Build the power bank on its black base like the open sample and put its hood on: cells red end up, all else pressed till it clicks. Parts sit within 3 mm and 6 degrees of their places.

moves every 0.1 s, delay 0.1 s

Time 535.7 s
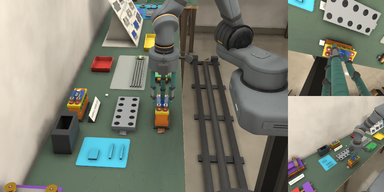C533 R515668508500600500417500556046e551549521

hold
R500499501
R500492501
R497486499500502500540
R483488493500504500540
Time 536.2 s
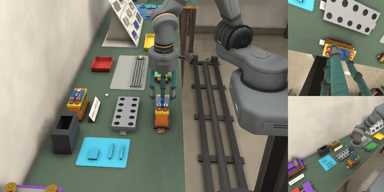C533 R515667508501600501417500556055e552549521

R466492487500507500540
R455496483500508500540
R452498482500508500534
R453498483500508501500
R453498483500508501500e469517487
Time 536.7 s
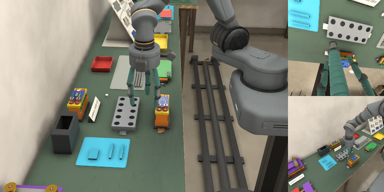C533 R497662501502600500425501566084e540552516

R453499482500508501500
R453499482500508502500
R452498482500508502500
R452498482500508501500
R453498483500508501500
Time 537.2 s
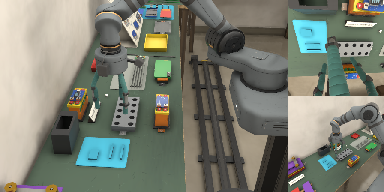C533 R471661491501600500436501577101e521562507

R452498483500508502500
R451498482500508502500
R452499482501508502500
R458501484501507502500
R466504487500505501500
